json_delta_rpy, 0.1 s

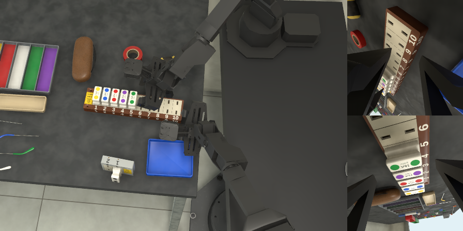R 436 -208 87, 51 -6 -86, 10 99 -1, 66. L 312 -132 77, 35 -58 -73, 11 80 -59, 32. Camera 385 389 1304, -4 -40 -92, -100 -1 4

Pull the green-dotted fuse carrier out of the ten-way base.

{"right": {"position": {"x": 3.8, "y": -0.5, "z": -8.9}, "rotation": {"roll": 0.2, "pitch": -0.1, "yaw": -0.2}}, "left": {"position": {"x": 4.5, "y": -5.0, "z": -10.2}, "rotation": {"roll": 0.0, "pitch": 0.0, "yaw": 0.2}}}
